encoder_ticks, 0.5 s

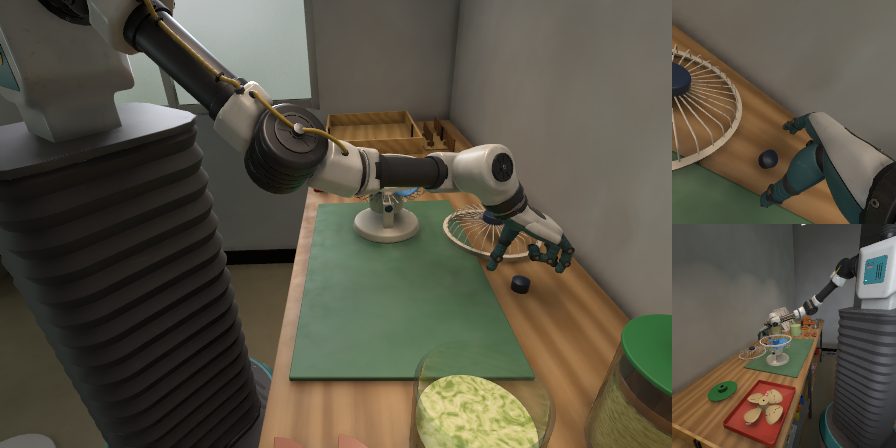R joints 11 45 56 22 -46 40, 398 -686 58, -1 0 -100, 61 -79 0, 96, tips 15 -12 123, 24 104 125, 6 106 125, -10 40 66, -22 39 60. Torso joints 433. Base. Camera -258 -802 490, 66 57 -49, 63 -77 -5
2178,2560,2680,2295,1527,2505,96,15,-12,123,24,104,125,6,106,125,-10,40,66,-22,39,60,433,0,0,2048

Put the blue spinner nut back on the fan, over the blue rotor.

2238,2515,2551,2268,1611,2460,53,15,15,125,24,81,126,6,81,125,-10,40,66,-22,39,60,433,0,0,2048
